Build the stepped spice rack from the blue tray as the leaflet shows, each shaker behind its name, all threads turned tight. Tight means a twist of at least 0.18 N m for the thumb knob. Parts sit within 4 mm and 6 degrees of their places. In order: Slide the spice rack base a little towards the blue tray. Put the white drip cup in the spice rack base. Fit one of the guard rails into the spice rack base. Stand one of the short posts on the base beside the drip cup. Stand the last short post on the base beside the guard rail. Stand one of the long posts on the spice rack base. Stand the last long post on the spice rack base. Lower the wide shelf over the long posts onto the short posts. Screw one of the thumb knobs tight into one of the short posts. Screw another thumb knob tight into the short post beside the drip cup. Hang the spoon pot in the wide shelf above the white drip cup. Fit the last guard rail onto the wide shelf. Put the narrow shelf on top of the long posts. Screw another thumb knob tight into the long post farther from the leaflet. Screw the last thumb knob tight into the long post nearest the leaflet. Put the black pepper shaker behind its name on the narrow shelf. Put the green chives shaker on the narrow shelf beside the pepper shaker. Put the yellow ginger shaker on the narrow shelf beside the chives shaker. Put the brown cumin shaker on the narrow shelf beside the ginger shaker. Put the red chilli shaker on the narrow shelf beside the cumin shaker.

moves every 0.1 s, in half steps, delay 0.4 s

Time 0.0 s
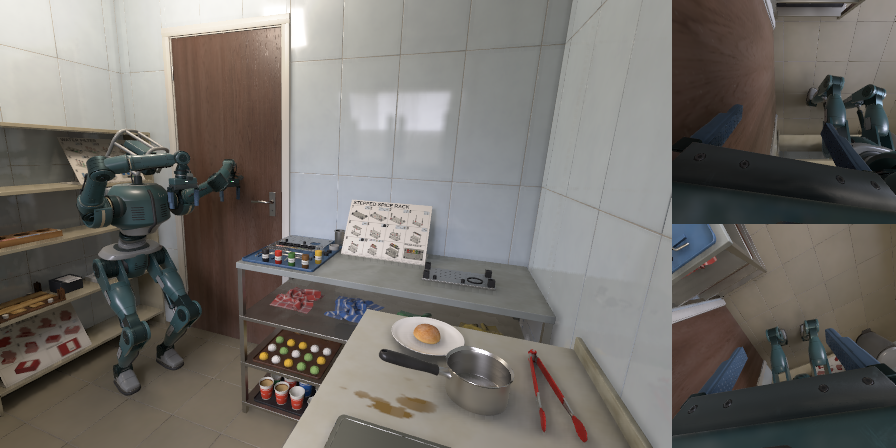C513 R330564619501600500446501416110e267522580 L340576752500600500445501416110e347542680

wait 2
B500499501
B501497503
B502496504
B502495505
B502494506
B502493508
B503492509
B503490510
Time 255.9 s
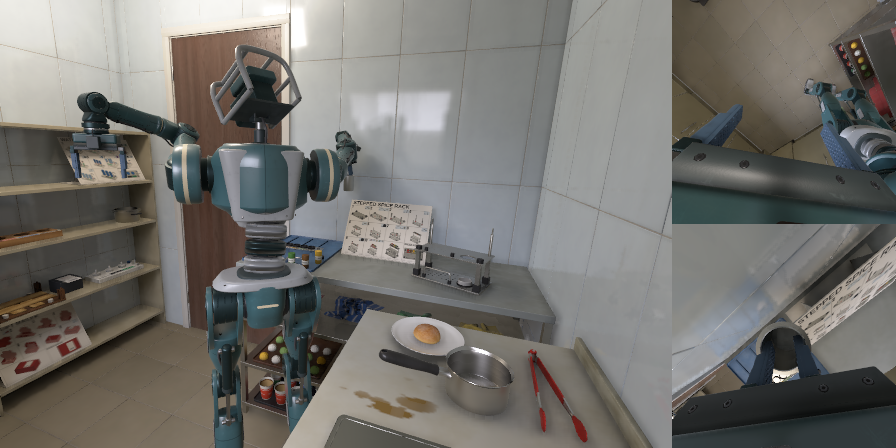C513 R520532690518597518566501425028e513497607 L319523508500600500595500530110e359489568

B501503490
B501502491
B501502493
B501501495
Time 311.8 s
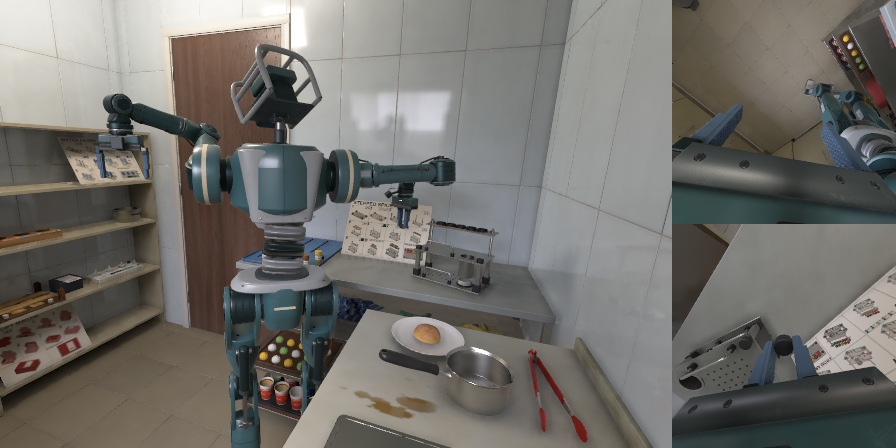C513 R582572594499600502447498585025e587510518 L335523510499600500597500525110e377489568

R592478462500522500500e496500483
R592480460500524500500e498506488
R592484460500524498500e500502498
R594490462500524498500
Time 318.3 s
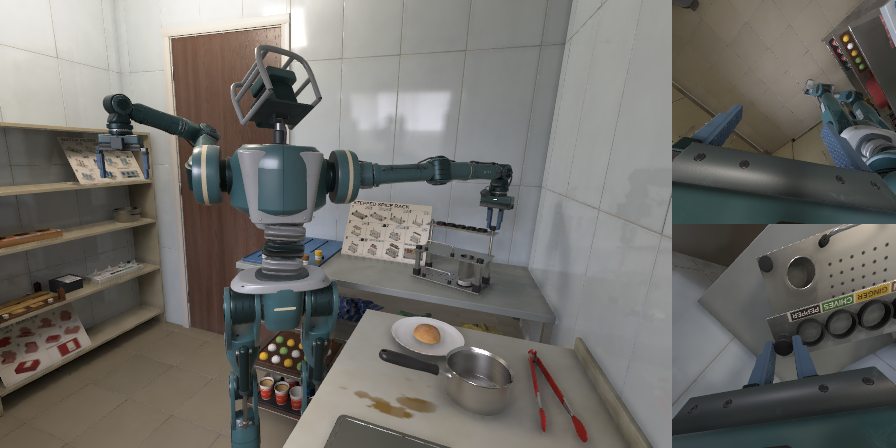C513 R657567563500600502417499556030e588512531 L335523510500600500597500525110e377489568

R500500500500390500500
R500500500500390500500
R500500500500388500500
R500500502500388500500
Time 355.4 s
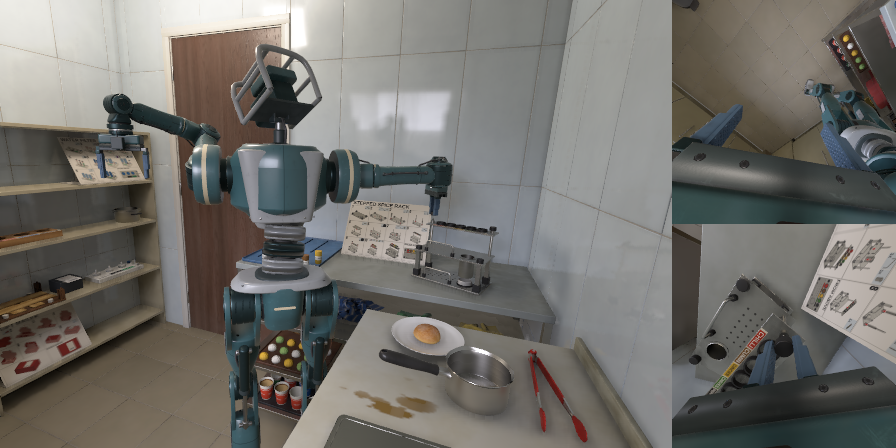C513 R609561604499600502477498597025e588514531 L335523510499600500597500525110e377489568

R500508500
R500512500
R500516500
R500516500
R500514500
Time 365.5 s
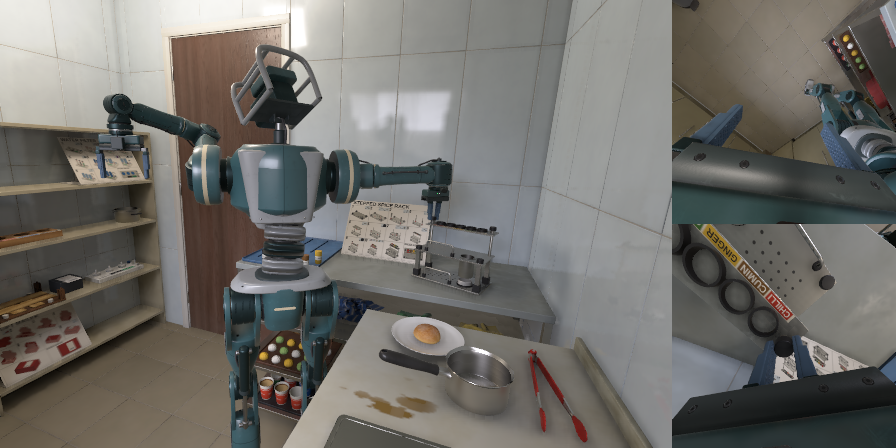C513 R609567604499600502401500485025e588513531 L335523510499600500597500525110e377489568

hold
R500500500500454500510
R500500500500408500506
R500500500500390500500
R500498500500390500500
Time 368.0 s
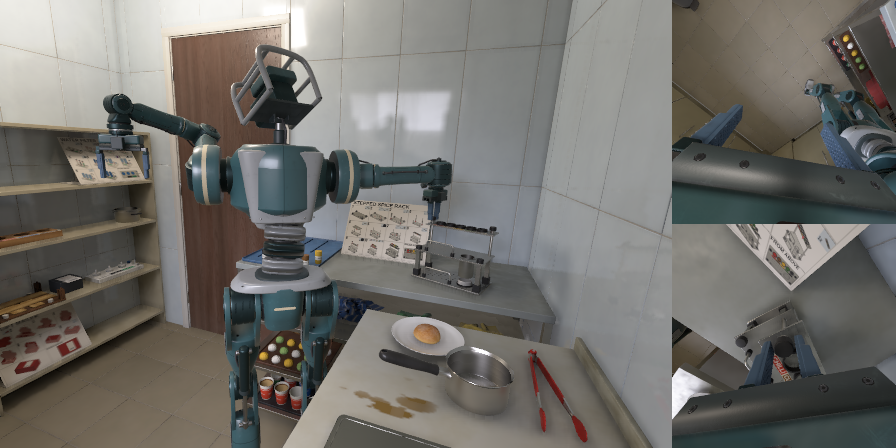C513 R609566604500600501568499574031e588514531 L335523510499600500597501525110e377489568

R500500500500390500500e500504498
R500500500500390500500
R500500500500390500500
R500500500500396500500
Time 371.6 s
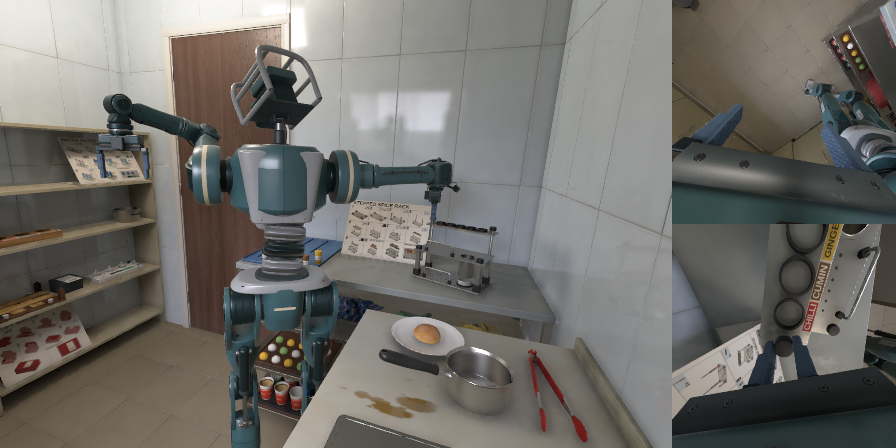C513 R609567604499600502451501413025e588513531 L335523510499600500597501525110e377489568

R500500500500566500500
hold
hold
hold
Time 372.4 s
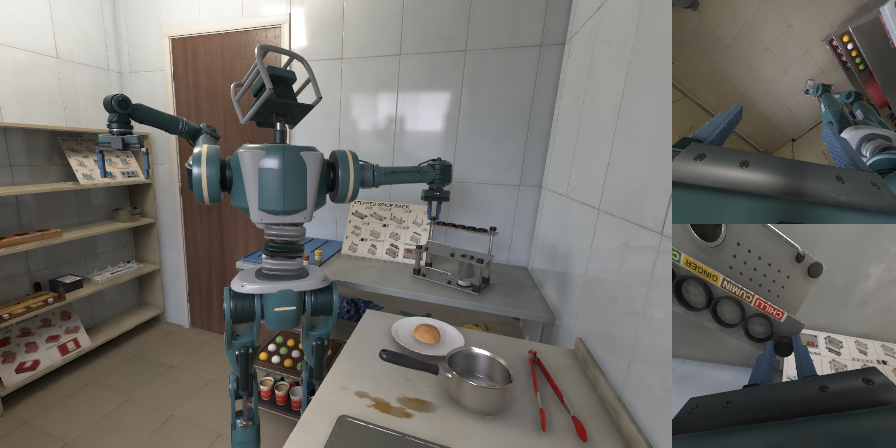C513 R609567604500600502400500495025e588513531 L335523510499600500597500525110e377489568

R500500500500390500500e500506498
R500500500500390500500
R498500500498390500500
R500500500498390500500
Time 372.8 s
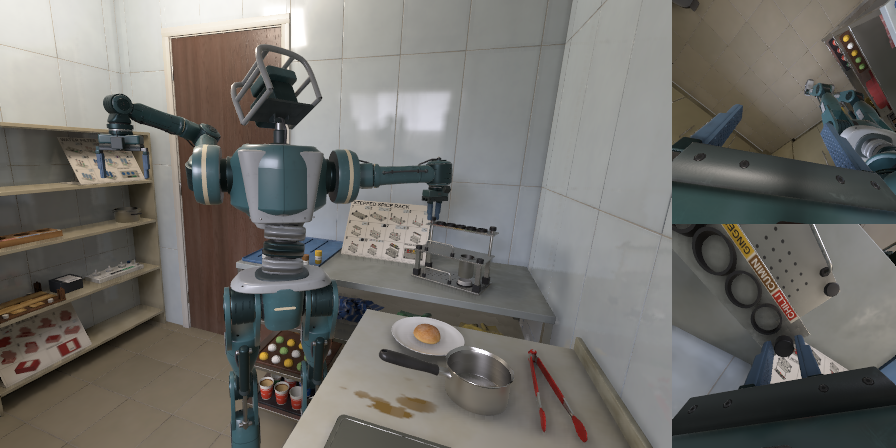C513 R609567604500600502422501437031e588513531 L335523510499600500597500525110e377489568

R500500500500390502500
R500500500500390502500
R500500500500388500500e500506498
R500500500500388500500
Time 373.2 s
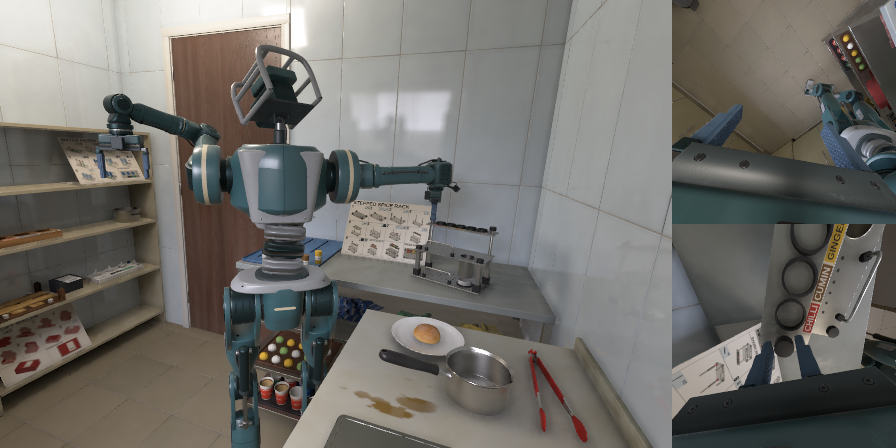C513 R609567604500600501493501400031e588513531 L335523510499600500597501525110e377489568

R500500500500390500500
R500500500500390500500
R500500500500390500500
R500500500500390500500
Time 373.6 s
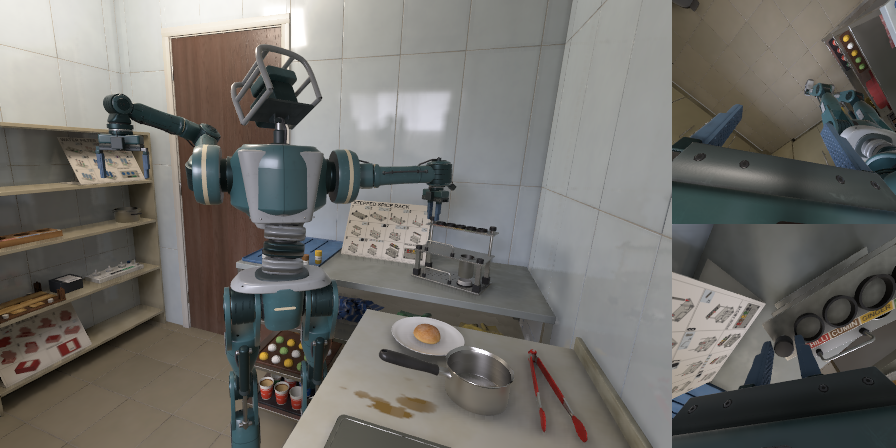C513 R609567604500600502569501427031e588514531 L335523510499600500597500525110e377489568

R500500500500390500500e500504498
R500500500500390500500
R500500500500388500500
R500500500500388500500
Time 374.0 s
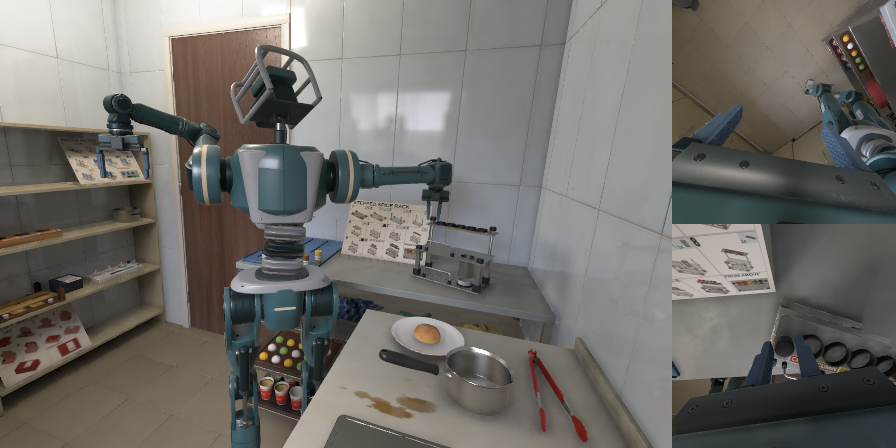C513 R609567604500600502600500501031e588513531 L335523510499600500597500525110e377489568

R500500500500390500500
R500500500500390500500e501506504
R500500500500390500500
R500500500500390500500
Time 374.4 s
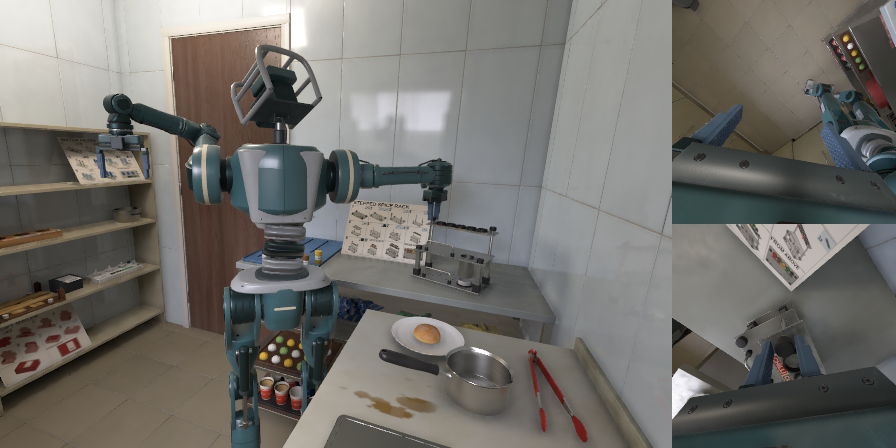C513 R609567604500600502567499574031e588513531 L335523510499600500597500525110e377489568

R500500500500390500500
R500500500500390500500
R500500500500390500500
R500500500500396500500
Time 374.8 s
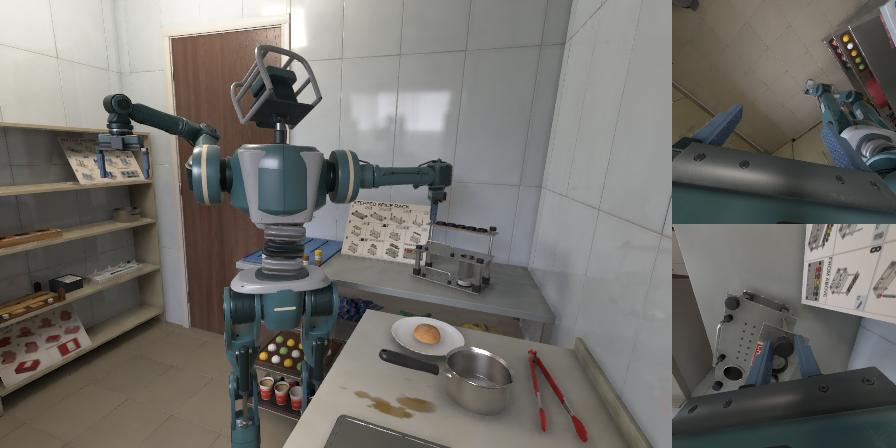C513 R609567604500600502492498600031e588514531 L335523510499600500597500525110e377489568

R500500500500434500500e500506498
hold
hold
R500500500
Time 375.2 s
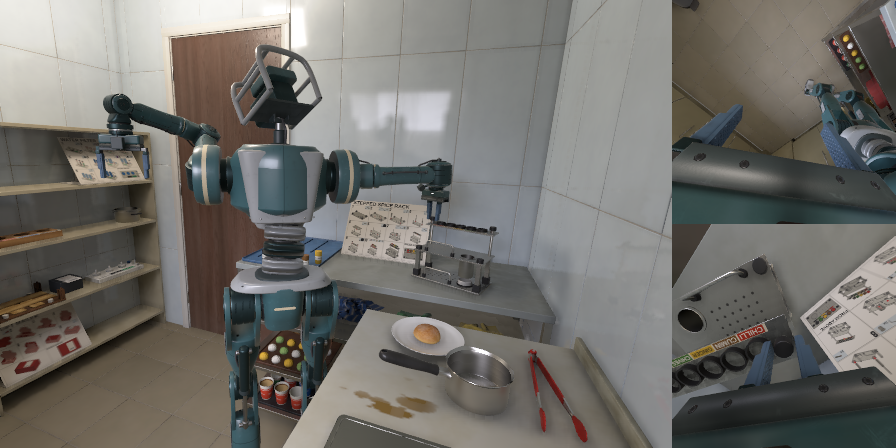C513 R609567604500600501422499562031e588513531 L335523510499600500597501525110e377489568

R500500500500508500488
R500500500500546500500
R500500500500586500500
R500500500500606500500
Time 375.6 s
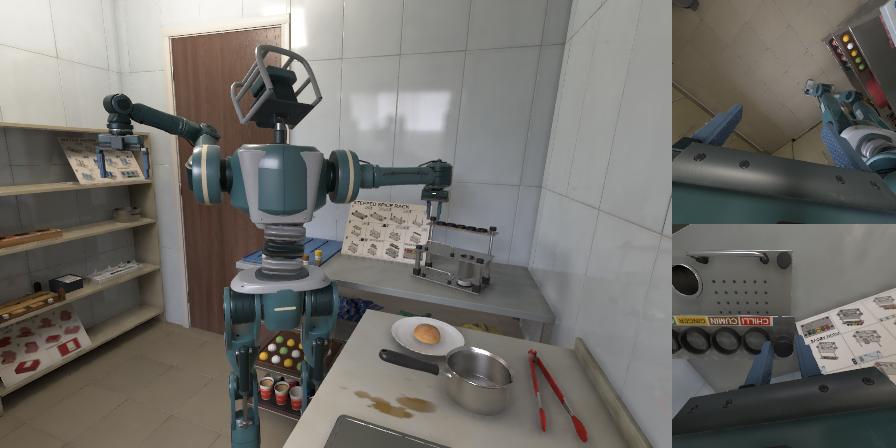C513 R609567604500600502411499546031e588514531 L335523510499600500597500525110e377489568

R500500500500610500500
R500500500500610500490
R500500500500610500500e500506498
R500500500500612500500
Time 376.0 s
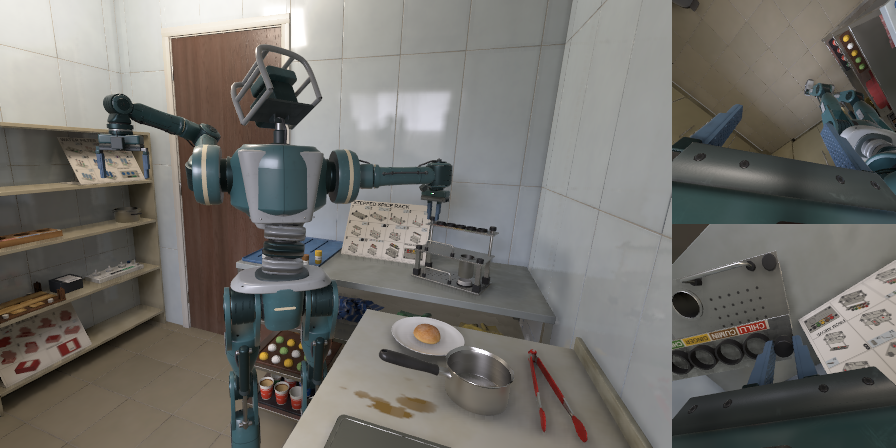C513 R609567604500600502438499579025e588514531 L335523510499600500597500525110e377489568

R500500500500612500500
R500500500500610500500
R500500500500610500500
R500500500500610500500
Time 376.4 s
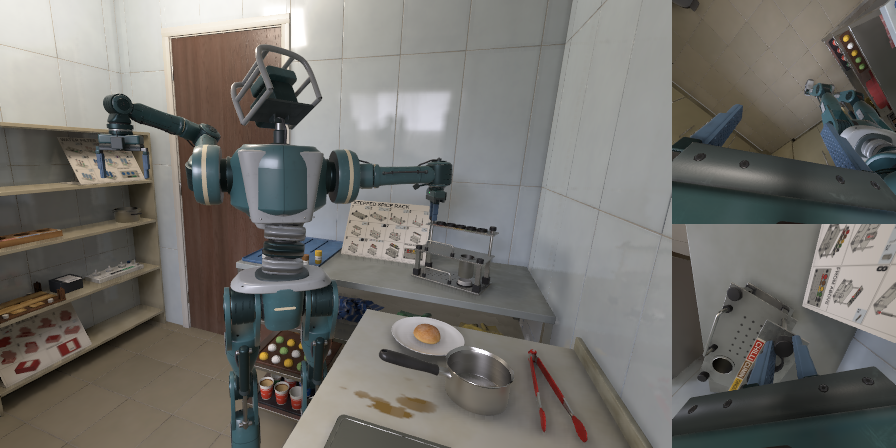C513 R609567604500600502516498599025e588514531 L335523510499600500597500525110e377489568

R500500500500610500500
R500500500500610500500e501506504
R500500500500612500500
R500500500500612500500
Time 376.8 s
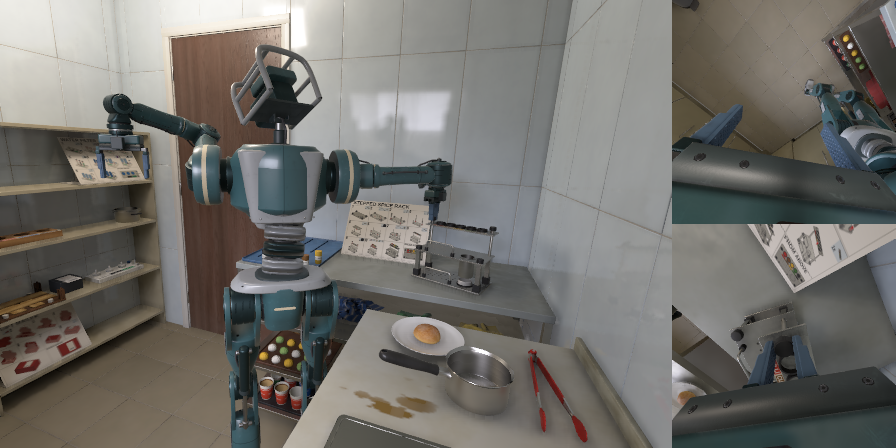C513 R609567604500600502583499556025e588513531 L335523510499600500597501525110e377489568

R500500500500610500500
R500500500500610500500
R500500500500610500500
R500500500500610500500
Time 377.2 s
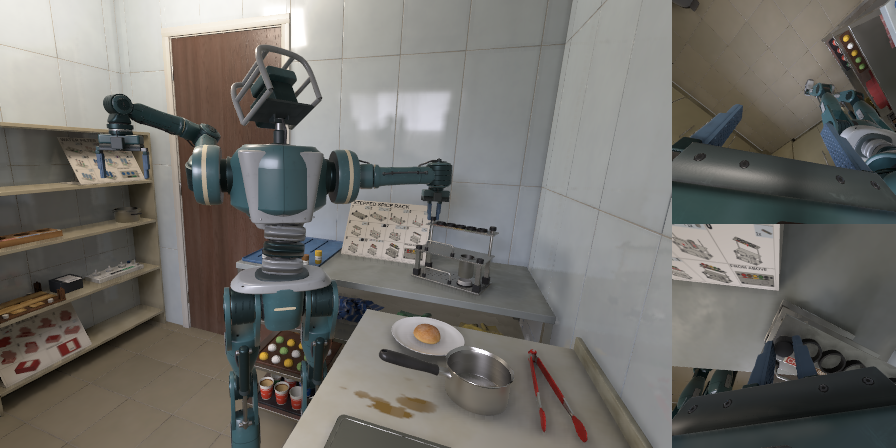C513 R609567604500600502597501477025e588514531 L335523510499600500597501525110e377489568

R500500500500612500500e501506504
R500500500500612500500
R500500500500610500500
R500500500500610500500
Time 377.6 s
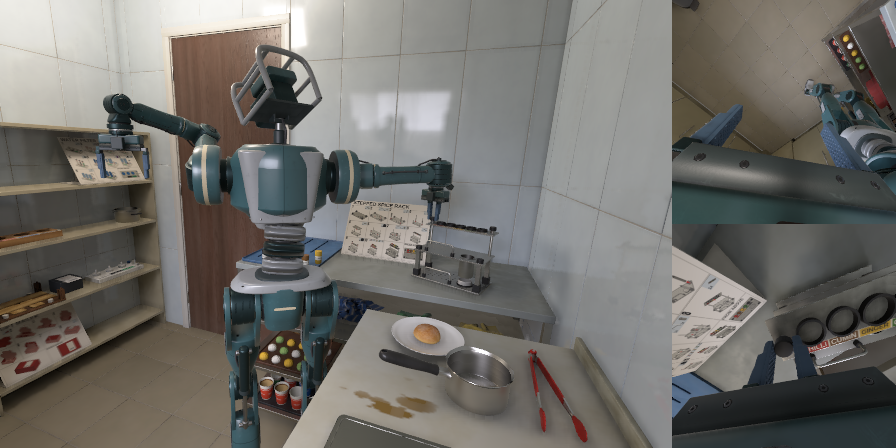C513 R609567604500600502550502413025e588513531 L335523510499600500597501525110e377489568

R500500500500610500500
R500500500500610500500
R500500500500610500500
R500500500500612500500e500504498
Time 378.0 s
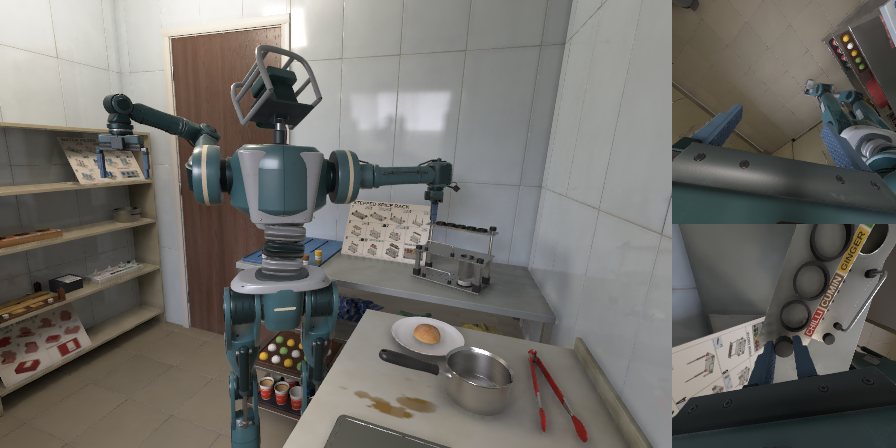C513 R609567604500600502470501405025e588513531 L335523510499600500597501525110e377489568

R500500500500604500500
R500500500500564500500
R500500500500524500500
hold
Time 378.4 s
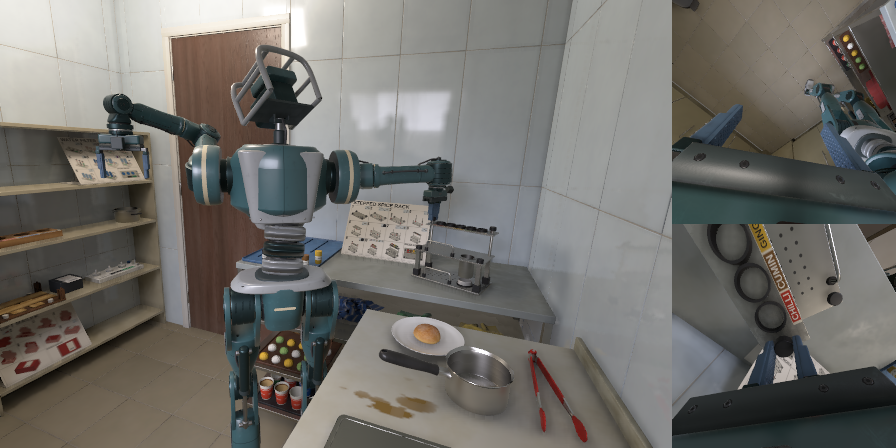C513 R609567604500600502410500457025e588513531 L335523510499600500597501525110e377489568

hold
R500500500500454500510
R500500500500408500506
R500500500500390500500
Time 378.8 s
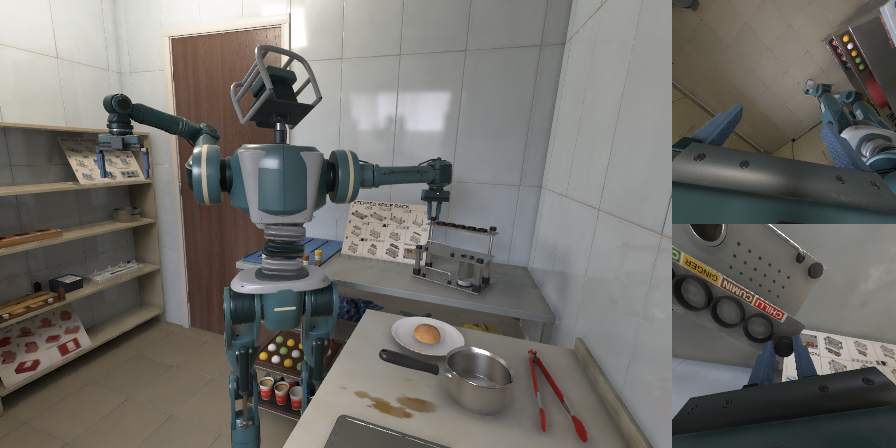C513 R609567604500600502400500495025e588513531 L335523510499600500597500525110e377489568

R500500500500390500500
R500500500500390500500e500506498
R500500500500390500500
R500500500500390500500
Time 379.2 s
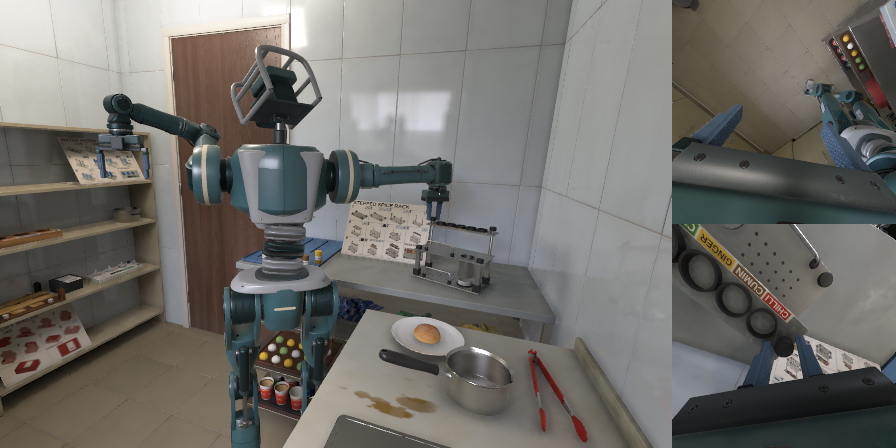C513 R609567604500600502411500454031e588513531 L335523510499600500597500525110e377489568

R500500500500390502500
R500500500500388502500
R500500500500388500500
R500500500500390500500e500508498
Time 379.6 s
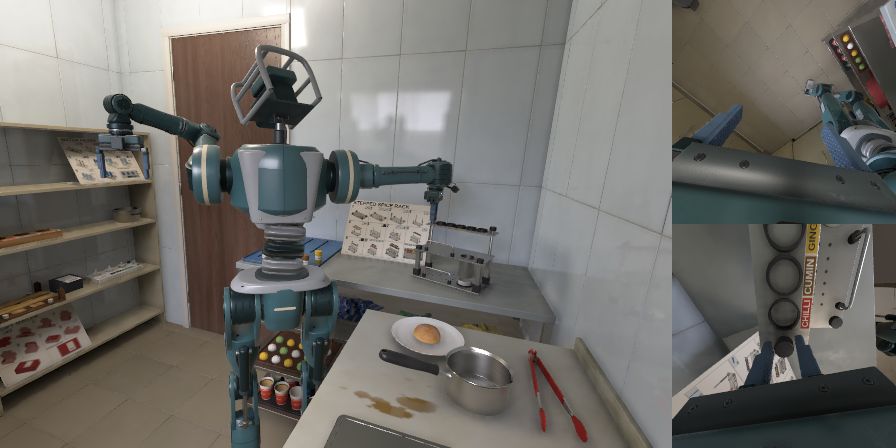C513 R609567604500600502473502404031e588513531 L335523510499600500597500525110e377489568

R500500500500390500500
R500500502500390500500
R500500500500390500500
R500500500500390500500
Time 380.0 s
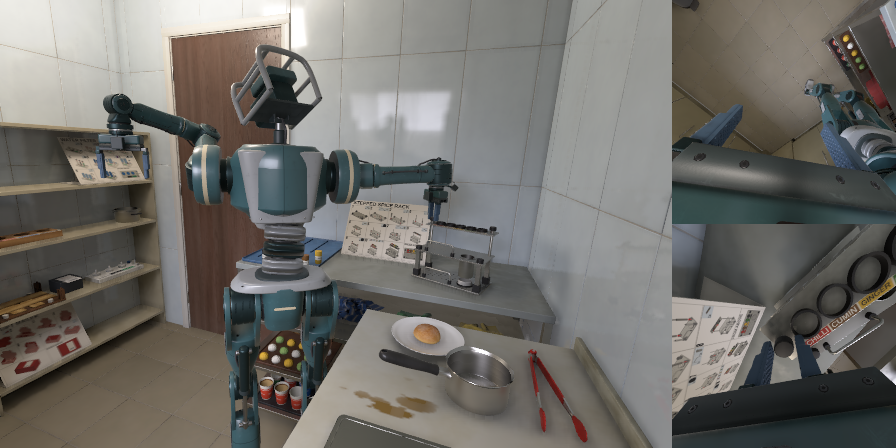C513 R609567604499600502553502415031e588514531 L335523510499600500597501525110e377489568

R500500500500390500500
R500500500500390500500
R500500500500390500500e500506498
R500500500500390500500
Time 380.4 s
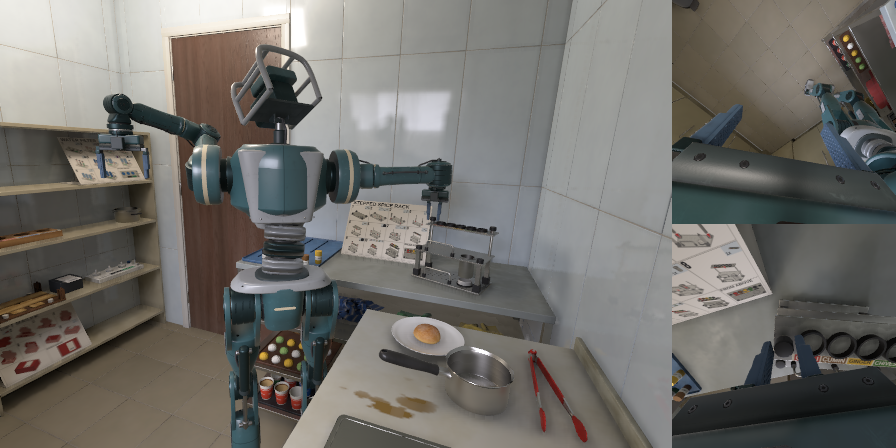C513 R609567604499600501598501480031e588513531 L335523510499600500597500525110e377489568

R500500500500388500500
R500500500500388500500
R500500500500390500500
R500500500500390500500
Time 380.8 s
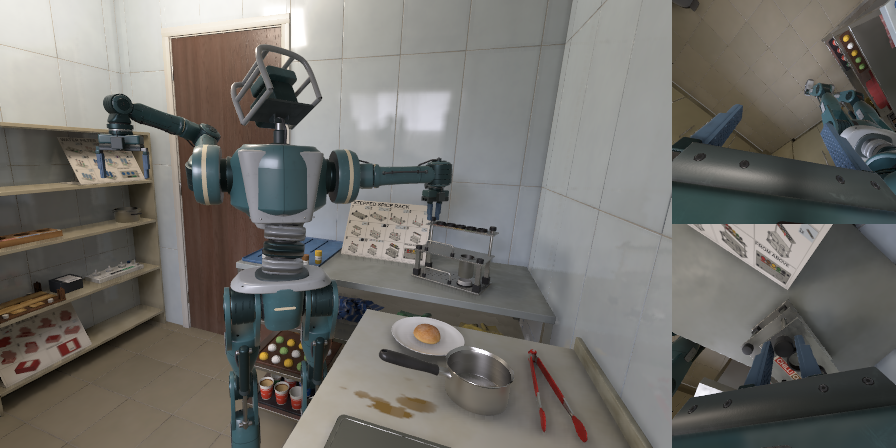C513 R609567604499600502581500558031e588514531 L335523510500600500597500525110e377489568

R500500500500390500500
R500500500500390500500e500504498
R500500500500390500500
R500500500500390500500
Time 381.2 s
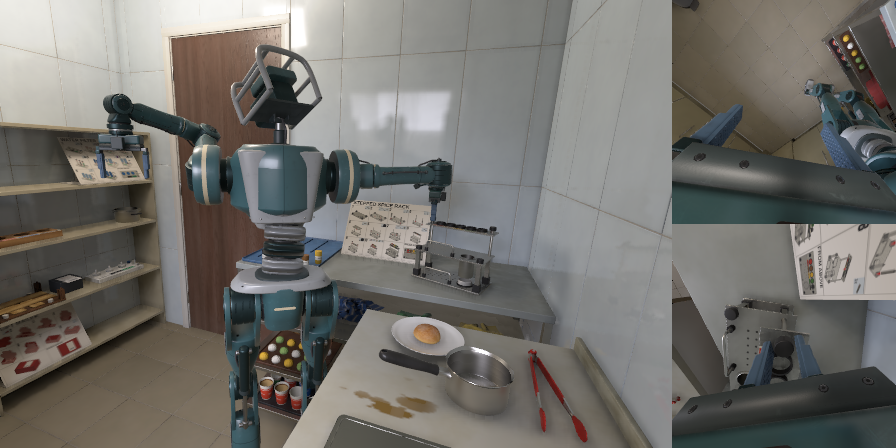C513 R609567604500600501512499599031e588513531 L335523510499600500597500525110e377489568

R500500500500396500500
R500500500500434500500
hold
hold
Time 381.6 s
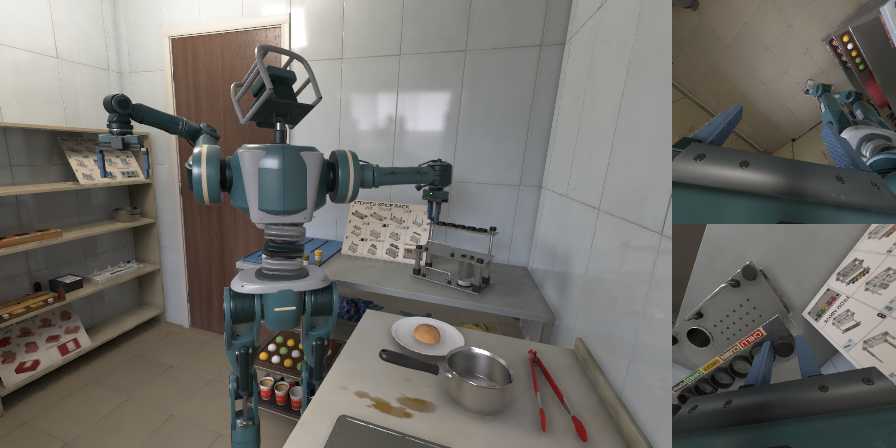C513 R609567604500600501436499577031e588514531 L335523510499600500597501525110e377489568

hold
R500500500500544500469e500508498
R500500500500588500500
R500500502500604500500
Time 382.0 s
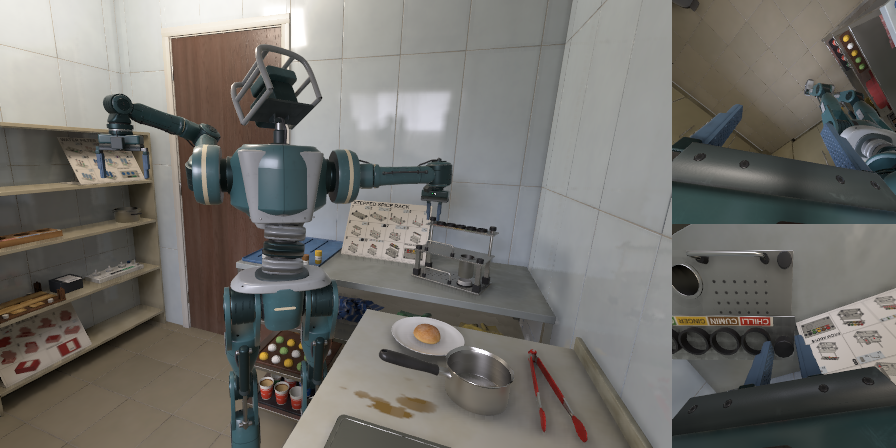C513 R609567604500600501411499546031e588514531 L335523510499600500597500525110e377489568

R500500500500604500500
R500500500500606500500
R500500500500606500500
R500500500500606500500
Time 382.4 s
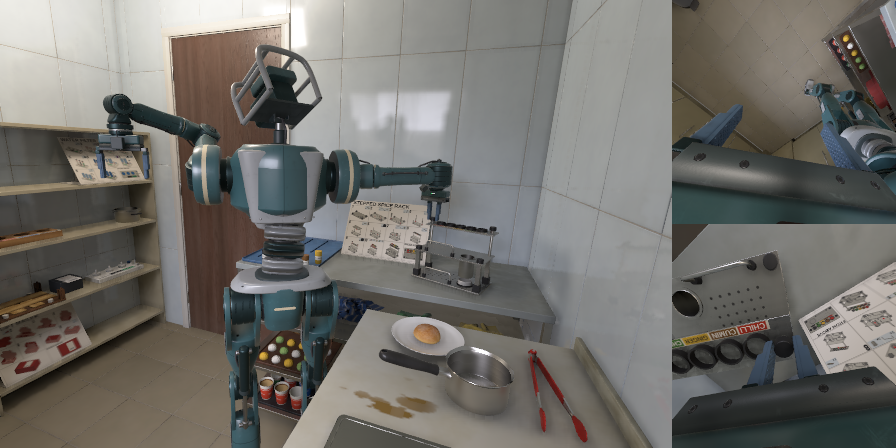C513 R609567604500600501445499584025e588514531 L335523510499600500597500525110e377489568

R500500500500606500500e500506498
R500500500500606500500
R500500500500606500500
R500500500500606500500
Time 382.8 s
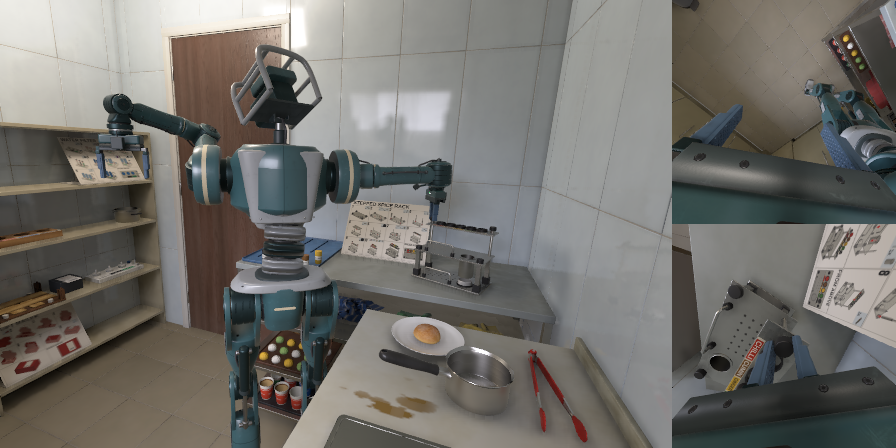C513 R609567604500600501520499598025e588513531 L335523510499600500597501525110e377489568

R500500500500606498500
R500500500500606498500
R500500500500606500500
R500500500500606500500
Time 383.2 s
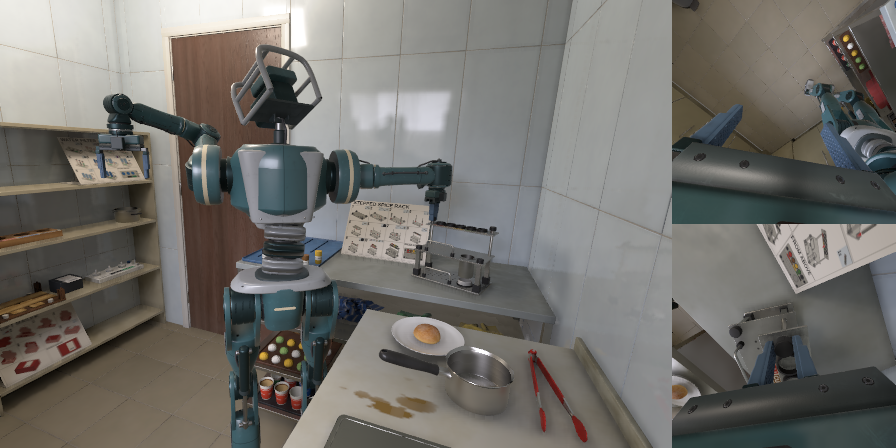C513 R609567604499600501578500563025e588514531 L335523510499600500597501525110e377489568

R500500500500606500500e500504498
R500500500500606500500
R500500500498606500500
R500500500498606500500
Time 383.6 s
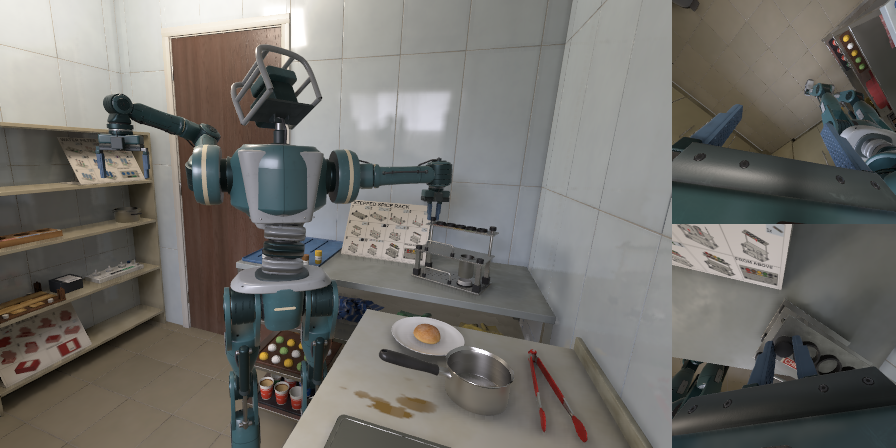C513 R609567604499600502599501489025e588513531 L335523510499600500597501525110e377489568

R500500500498606498500
R500500500498606498500e500504500
R500500500500608500500
R500500500500608500500
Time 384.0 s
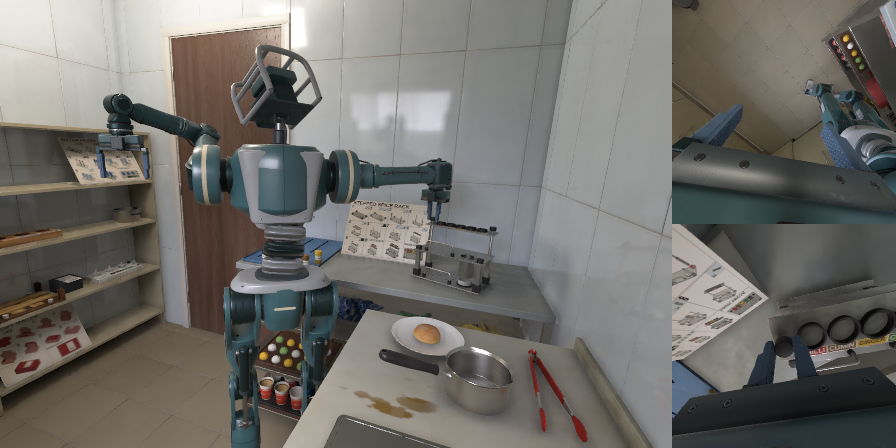C513 R609567604499600502562502422025e588513531 L335523510499600500597501525110e377489568

R500500500500608500500
R500500500500608500500
R500500500500610500500
R500500500500610500500e500504498
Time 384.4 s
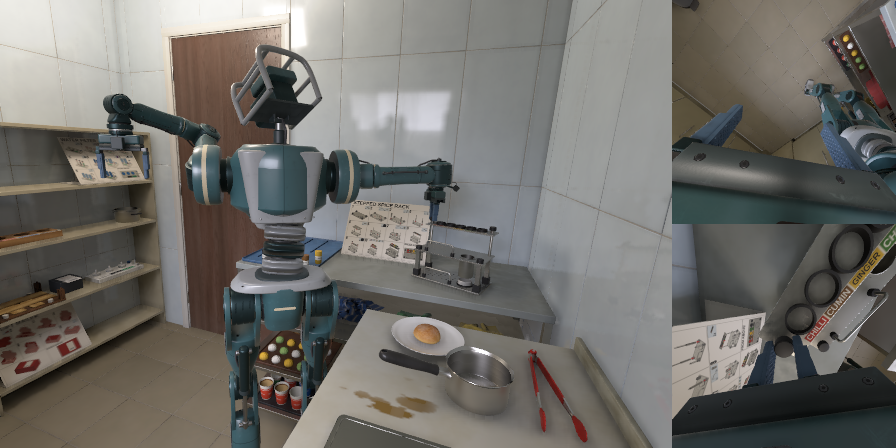C513 R609567604499600502489502401025e588513531 L335523510499600500597500525110e377489568

R500500500500608500500
R500500500500588500500
R500500500498566500500
R500500500500540500500
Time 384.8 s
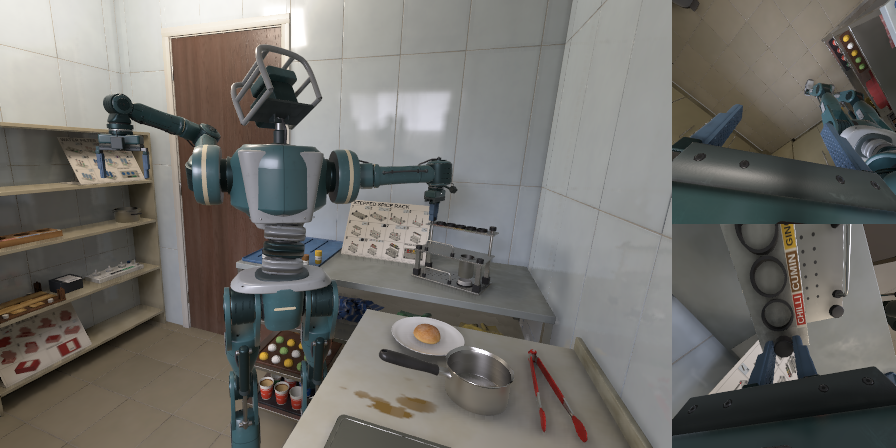C513 R609567604499600502422501437026e588513531 L335523510499600500597500525110e377489568

R500500500500522500500
hold
R500500500500506500500
hold
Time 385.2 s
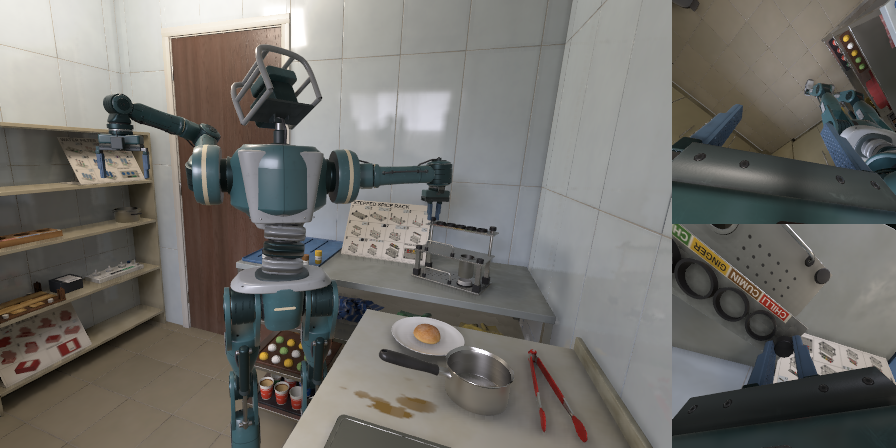C513 R609567604499600501401500489025e588513531 L335523510499600500597500525110e377489568

hold
R500500500500504500510
R500500500500502500506
hold
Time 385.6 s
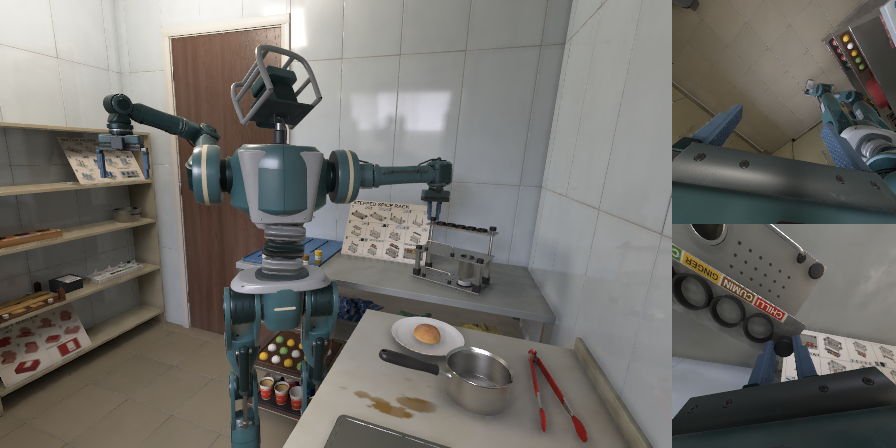C513 R609567604499600502400500494025e588513531 L335523510499600500597500525110e377489568

hold
R500500500500478500500
R500500500500436500500
R500500500500406500500
